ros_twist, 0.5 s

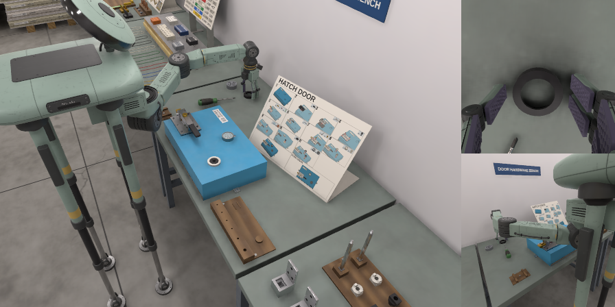R 836 228 20, 1 0 -100, 27 -96 0, 75. Base. Camera 18 -1183 1042, 33 67 -67, 89 -45 0

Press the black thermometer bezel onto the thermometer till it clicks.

twist: {linear: {x: 0.000, y: 0.000, z: 0.000}, angular: {x: 0.00, y: 0.00, z: 0.00}}
gripper: {position: 0.048}
cmd_vel: {linear: {x: 0.000, y: 0.000}, angular: {z: 0.000}}
